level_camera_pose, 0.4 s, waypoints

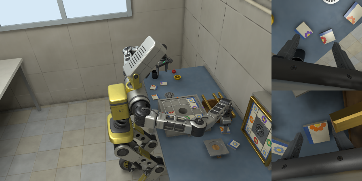R 494 1128 1013, 10 99 0, 4 0 100, 66. L 139 999 1524, 0 100 0, -83 0 -56, 74. Base. Camera 1161, -5 61 79, 100 8 0
R624782503510599500504500600066 L535750631500600500417500444074 B500500500

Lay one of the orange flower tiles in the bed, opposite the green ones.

R623785503510599500504500600066
